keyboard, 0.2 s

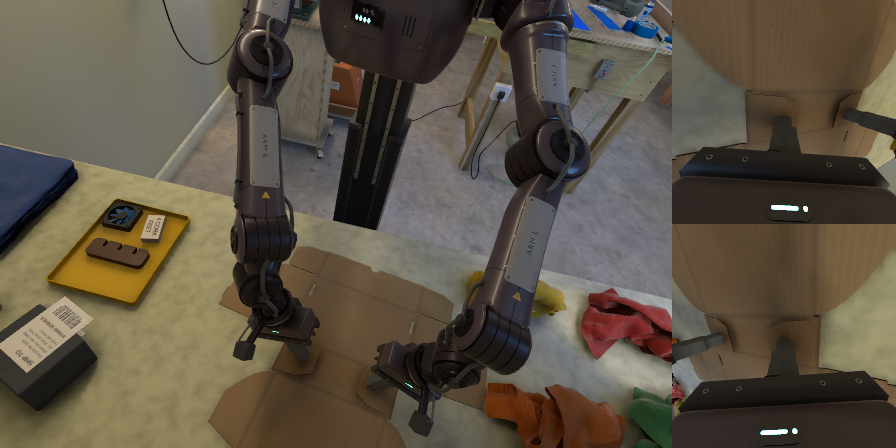R 23 719 319, 39 91 -15, -86 42 30, 0. L 158 719 271, -40 91 14, -85 -42 31, 0. Base. Camera 741, 9 74 67, 99 -12 0

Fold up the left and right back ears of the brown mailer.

R> a18 w6 L> a18 w6
